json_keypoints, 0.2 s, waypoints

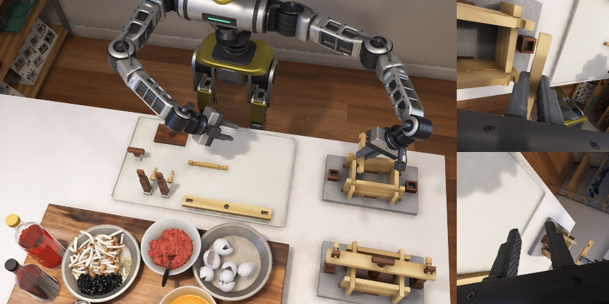R 421 131 161, -41 63 -66, -69 26 67, 31. L 402 540 176, 5 -51 -86, 9 -85 52, 11. Base. Camera 1197 418 1432, -48 -19 -86, -30 95 -4
{"right": {"points": [469.3, 55.1, 240.7, 438.4, 124.4, 144.3, 403.0, 137.5, 178.6]}, "left": {"points": [396.3, 601.8, 278.5, 403.9, 526.9, 183.8, 400.9, 553.4, 167.7]}, "base": [0.0, 0.0, 0.000]}

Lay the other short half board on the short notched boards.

{"right": {"points": [476.0, 52.5, 244.1, 449.3, 110.8, 139.5, 409.4, 122.9, 168.9]}, "left": {"points": [399.7, 621.5, 283.3, 405.1, 568.7, 175.2, 403.1, 587.4, 167.9]}, "base": [-0.1, 0.0, 0.000]}
